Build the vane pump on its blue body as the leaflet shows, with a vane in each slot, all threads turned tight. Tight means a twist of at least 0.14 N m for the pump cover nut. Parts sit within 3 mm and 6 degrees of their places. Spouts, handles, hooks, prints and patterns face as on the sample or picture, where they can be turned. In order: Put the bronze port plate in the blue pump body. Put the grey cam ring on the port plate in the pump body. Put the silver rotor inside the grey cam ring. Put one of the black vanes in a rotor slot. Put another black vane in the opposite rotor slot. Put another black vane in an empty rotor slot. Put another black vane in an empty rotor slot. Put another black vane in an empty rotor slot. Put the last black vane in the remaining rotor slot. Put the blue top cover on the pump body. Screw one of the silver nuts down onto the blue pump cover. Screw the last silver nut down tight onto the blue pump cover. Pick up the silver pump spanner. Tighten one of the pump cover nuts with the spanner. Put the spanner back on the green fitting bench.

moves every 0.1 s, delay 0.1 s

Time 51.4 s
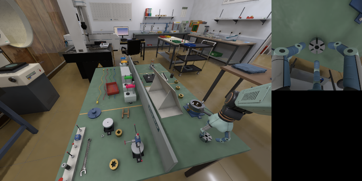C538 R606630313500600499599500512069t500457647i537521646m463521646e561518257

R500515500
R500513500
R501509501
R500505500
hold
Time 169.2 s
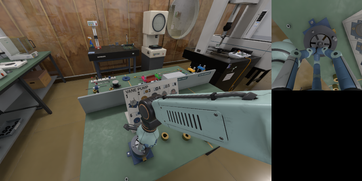C538 R512621296496600494565507576002t500488646i508504645m494504645e556513238

hold
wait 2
Rt500507497i498495498m501496499
Rt500501500i499500500m501500500
Rt500498500i502501500m498501500
Rt500496500i504502500m496502500
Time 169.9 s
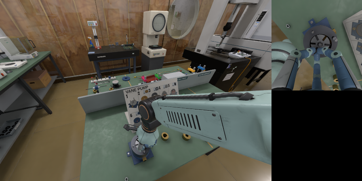C538 R512621296496600494565507576004t500487647i508505646m494505646e555513238

hold
hold
Ri502501500m496502500
Ri502501501m496502501
hold
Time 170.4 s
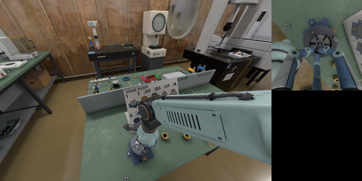C538 R512621296496600494565507576013t500484647i512507646m489507646e555513238

Rm498501501
Ri501501500m498500500
hold
Rm499500500
R500497500t500498499i502501500m498501500
R501491500
R505487502502500500500t500499500
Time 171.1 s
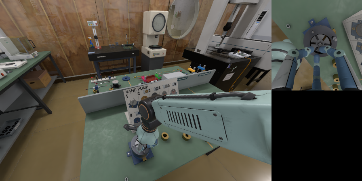C538 R512620296496600494565507576019t500482646i515509646m485509646e556512237

R513486505507498501500
R524490509512496501500
R536495514517494500500
R545500519519492498500
R552504522519490496500
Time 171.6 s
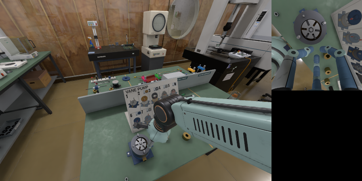C538 R527615303495598517558489581020t500482647i516509646m484509646e561512221

R557506525517490494500
R558507526514490492500
R559508527510490490500
R560509527507491488500
R559508527505491488500
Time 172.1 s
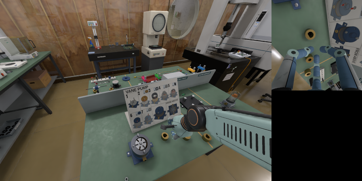C538 R559619317502592538538464585020t500482647i516509646m484509646e550512221

R560508527503491488500
R560507526502491488500
R561506525500491488500
R562504524497491489500
R562501522495490490500
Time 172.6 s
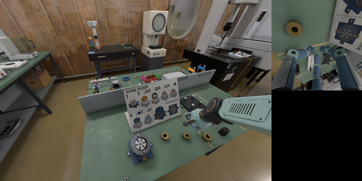C538 R592622331513591540514458590020t500482647i516509646m484509646e552513243

R562499521493490492500
R562498520489490495500
R563499520485489499500
R562502520481488503500
R556507518481489505500
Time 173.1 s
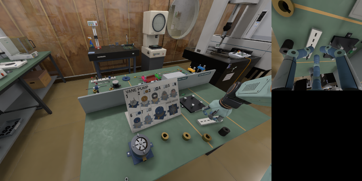C538 R626622341510597520492480598020t500482647i516509646m484509646e570523266

R546512515483491506500
R532512511487494505500
R520510507492496503500
R510506504496498502500
R504502501
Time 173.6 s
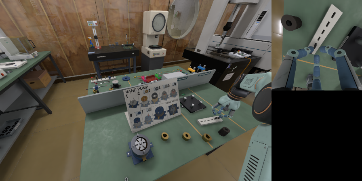C538 R642628345499600499482501598020t500482647i516509646m484509646e587539282

hold
hold
R500505500
R500510499
R500513499
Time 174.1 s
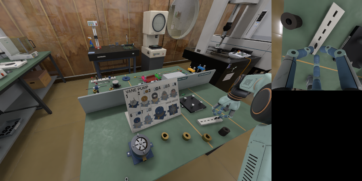C538 R642630345499600499482501598020t500482647i516509646m484509646e587540282

R500514500
R500513500
R500510500
R500505500
hold
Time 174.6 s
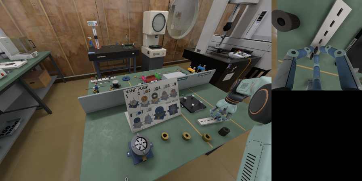C538 R642636345499600499482501598020t500482647i516509646m484509646e588541284

R500500500
hold
Rt500505500i496498500m504498500
hold
Rt500505500i496498500m504498500
Rt500505500i496498500m504498500
Rt500505500i496498500m504498500
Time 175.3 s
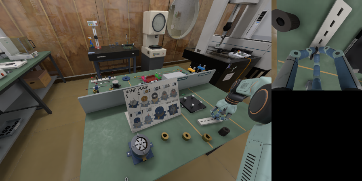C538 R642636345500600499482501598010t500488647i512507647m488507647e588541284

Rt500503500i496497500m504498500
Rt500503498i497497498m504498498
Rt500507495i492495494m508495494
Rt500511493i487492491m513492491
hold
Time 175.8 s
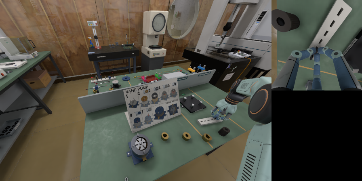C538 R642636345500600499482501598004t500490646i507506645m492506645e588541284

Rt500508496i497495497m506494496
Ri498495498
hold
Rm505493496
hold
R500499500
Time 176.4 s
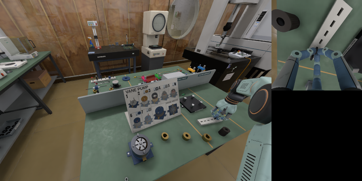C538 R642636345500600499482501598004t500490646i507506645m491506645e588541284

R499494500i498494498
R498487500501500499500
R492479498506498496500
R483472495511496493500
R470467492517494489500
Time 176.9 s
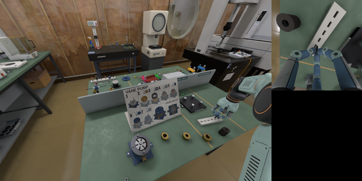C538 R639627344505600508479493598004t500490646i507505645m491506645e581533277

R459467490521491486500t500509495i499494498m505493496
R448476487519488487500
R441488486515487489500
R438498486509486492500
R437502486504485495500
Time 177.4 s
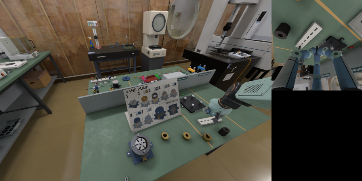C538 R611616339521589541455472584004t500490646i507505645m491506645e556515250

R437501484500485498500t500511494i498493497m506491495
R438499482498486500500t500513493i497492497m507490494
R439497479498486501500i496492497m508490494
R441496476498486501500t500512494
R441495473497485502500i497492497
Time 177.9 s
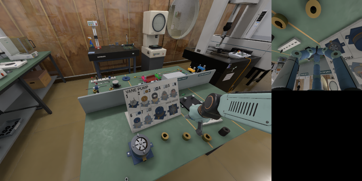C538 R576615329512588545433474569003t500490646i507505645m492505645e549512229

R441494472497485502500
R442493472496485502500
R442493472495485502500
R441493472493486502500
R442493473492486501500m507490494
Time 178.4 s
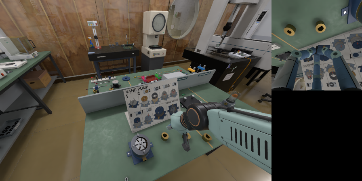C538 R543611313498591540417476550003t500489646i507504645m492505645e557513211

R442494473490486500500
R442497473486486498500
R447502477483487496500i498493497m506490494
R452506481482489494500
R461509484483491494500
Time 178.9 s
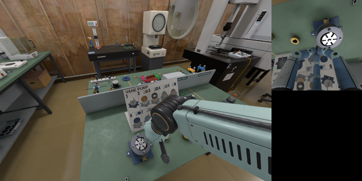C538 R514611299497599516406492532003t500489646i507504645m492505645e564512226

R469509487486493495500
R478507491489495496500
R486505494492497497500t499511494i500494499m505492496
R493503498496498499500t499510495i501496499m503494497
Rt499510495
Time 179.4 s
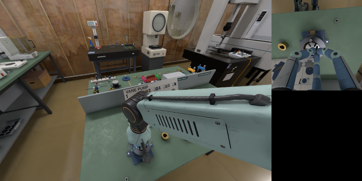C538 R503614294503600499403503524004t500489646i507504645m491505645e556513238

Rt499511494
Rt499512494
R500500500500501500500
R501502500499504499500
R503505501498507498500
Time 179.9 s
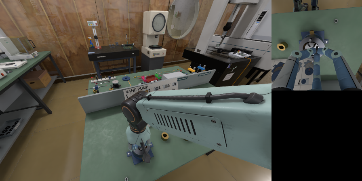C538 R503615294503600498404504527004t500490646i508505645m491505645e556513239

R503508502498508498500
R503510502498508497500
R502508501498506498500
R501504500
Rt499510495m504493497
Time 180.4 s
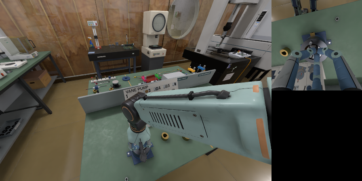C538 R505618295506600494408508537004t500490646i508505645m491505645e553513242

R500501500
hold
Rt499511494
hold
R500502499500497500500
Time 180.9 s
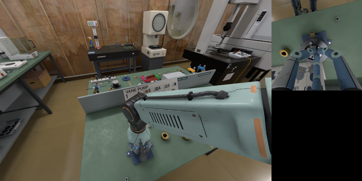C538 R505619295506600494408508537004t500490646i508505645m491505645e553513242

R500505499500495500500
R500507500500495500500
R500506500500495500500
hold
R500501499
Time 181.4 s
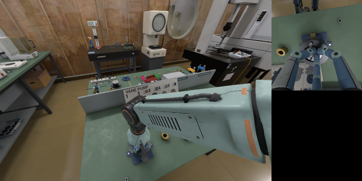C538 R505621294507600495405508529004t500490646i508505645m491505645e552513243

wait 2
Rt500508496i500496500m503495498
Rt500503499i500499500m501498499
Rt500499500i501500500m499500500
Rt500497500i503501500m497501500
Rt500497500i504502500m497502500
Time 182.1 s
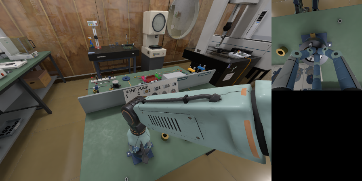C538 R505621294507600495405508530007t500487647i508506645m490506646e552513243

Rt500498499m497501500
Rt500498500i502501500m499501500
Rt500498500i502500501m499500501
Ri502500501m499501501
Ri502501501
hold
Rm499500500
hold
R500499500t500498500i502501500m498501500
R500494501
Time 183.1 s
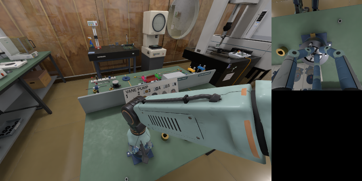C538 R505621294507600495405508529015t500484647i513508646m487508646e552513243

R501488501501500500500
R508486503505501502500
R518486507509503504500m499500500
R533489512514507506500
R544493517518510507500
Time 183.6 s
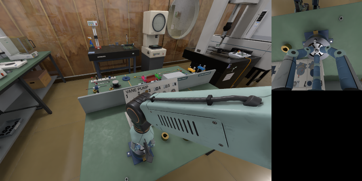C538 R510615297502600504406501533019t500482647i515509646m485509646e560512232

R552497521519511506500
R557500524517512504500
R558503526514513502500
R558505526511513501500
R559507527509513500500
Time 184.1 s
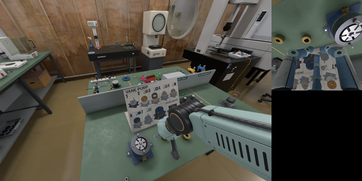C538 R540614310498594534416480550020t500482647i515509646m484509646e557512214

R559508527507514499500
R559508527505514498500
R559507527504513498500
R559507526503514498500
R560507525502514498500
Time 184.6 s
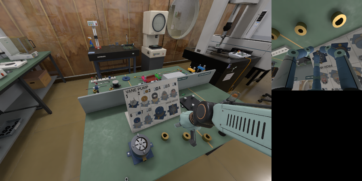C538 R572618324508590543430474567020t500482647i515509646m484509646e549512230

R561505523501514499500
R563504522500514500500
R563502520499514501500
R563501518498515503500
R564501517495515505500
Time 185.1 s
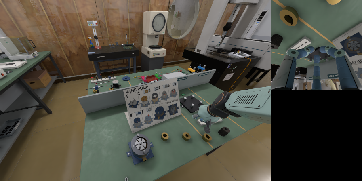C538 R606620336517590539450474583020t500482647i515509646m484509646e557516251

R564502518491514507500
R562504518486514509500
R560507517483514511500
R549512514484511510500
R538514511486508509500
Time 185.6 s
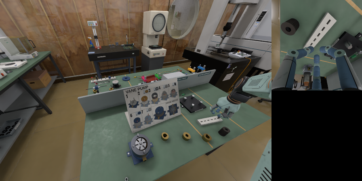C538 R639623343508599513478489597020t500482647i515509646m484509646e582533276

R525512507490506506500
R515509505495504503500
R506503502
R501501500500500500500
hold
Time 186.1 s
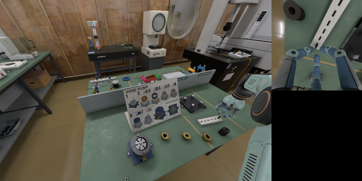C538 R649628346500600500486500599020t500482647i515509646m484509646e591543284

hold
R500504501500499500500
R499508501500498500500
R499512501
R500514500
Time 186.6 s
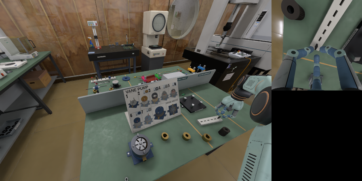C538 R649631346500600500484500599020t500482647i515509646m484509646e592544284

R500513500
R500509500
R500505500
hold
hold
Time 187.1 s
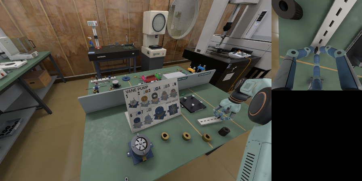C538 R649635346500600500484500599020t500482647i515509646m484509646e592545285

hold
Rt500505500i497498500m504498500
hold
Rt500505500i497498500m504498500
Rt500505500i496498500m504498500
Rt500505500i496498500m504498500
Rt500505500i496498500m504497500
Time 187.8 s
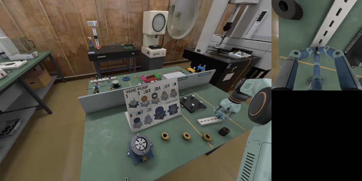C538 R649635346500600500484500599009t500489647i511507647m489507647e592545285

Rt500503498i497498498m503498498
Rt500506496i492495495m508495495
Rt500510494i488492492m513492491
Rt500511494i488492492
Rt500509495i491493494m506493495
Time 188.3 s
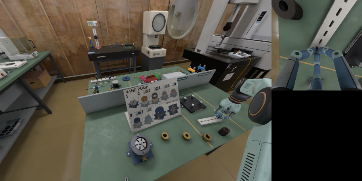C538 R649635346500600500484500599003t500490646i509506646m494506645e592545285

Rt500508496i494495496m501495498
Rm501494498
Ri494494496
hold
R500497500
R500492500m501493498
